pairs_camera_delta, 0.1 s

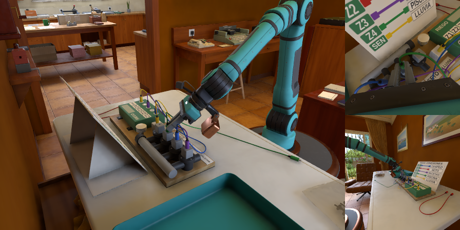R -9 41 882, -70 64 30, -3 -46 89, 12. Camera 558, -1 -89 -46

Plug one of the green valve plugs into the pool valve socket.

position x=+0 y=-1 z=+0 rotation rx=+0.0 ry=+0.0 rz=+0.1 grip=-12
